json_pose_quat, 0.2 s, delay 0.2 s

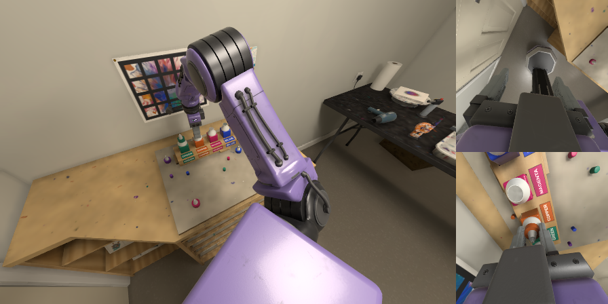R 544 -394 1007, 0 0 -100, -84 55 0, 31. L 360 201 1229, 0 0 -100, 0 -100 0, 94. Base. Head -52 48. Camera 99 -62 1479, 41 -52 -75, -79 -62 0
{"right": {"position": [0.544, -0.394, 1.007], "rotation": [0.001, -0.476, 0.879, 0.001], "gripper": 0.031}, "left": {"position": [0.360, 0.201, 1.229], "rotation": [0.000, -1.000, 0.000, 0.000], "gripper": 0.094}, "base": [0.000, 0.000, 0.000], "head": [-0.907, 0.846]}

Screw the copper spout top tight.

{"right": {"rotation": [-0.003, -0.232, 0.973, -0.001], "gripper": 0.001}}
